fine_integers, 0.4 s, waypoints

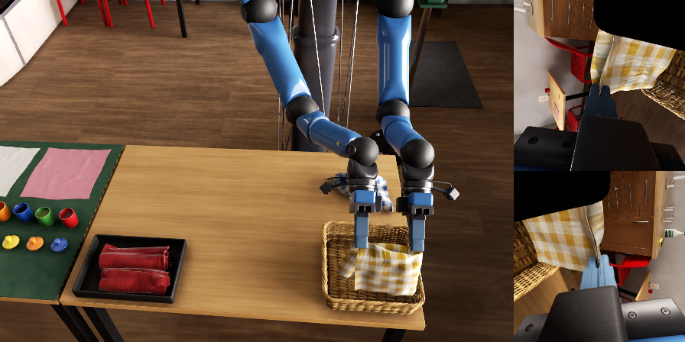R 824 -1 260, 81 -10 -58, 58 -7 81, 4. L 840 127 261, 81 -10 -58, -58 8 -81, 2. Base. Camera 1440 -237 1156, -70 0 -72, 3 100 -3
82423,-128,25990,17340,15327,7874,420,83992,12732,26085,-15581,17727,-9080,239,0,0,0

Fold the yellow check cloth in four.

85686,-435,27015,16368,14494,8636,570,87298,12481,27169,-14753,16773,-10062,558,1,-8,4
